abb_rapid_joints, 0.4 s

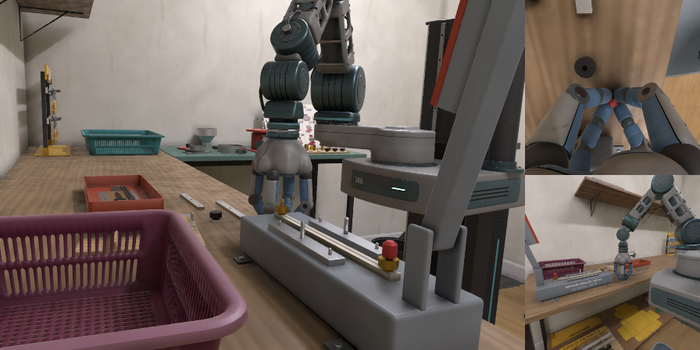R joints 66 -97 26 122 0 32 -95, 410 19 19, 0 0 -100, -59 81 0, 12, tips 0 -15 158, 16 0 158, 0 16 158, -15 0 158. Torso joints 532. Camera 871 664 230, -54 -83 -15, -84 54 3
MoveAbsJ [66.0,-97.1,26.1,121.7,-0.1,32.2,-95.0], vmax, fine, tool0;
g_MoveTo 11.8;
Set_thumb [0.0,-14.8,158.3];
Set_index [16.5,0.0,158.2];
Set_middle [0.0,16.0,158.4];
Set_ring [-15.1,0.0,158.2];
Set_torso [531.9];

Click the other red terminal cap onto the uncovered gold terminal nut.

MoveAbsJ [66.0,-97.0,26.2,121.7,-0.2,32.1,-95.0], vmax, fine, tool0;
g_MoveTo 0.0;
Set_thumb [0.0,-3.0,152.5];
Set_index [2.7,0.0,150.9];
Set_middle [0.0,-0.1,149.6];
Set_ring [1.0,0.0,149.5];
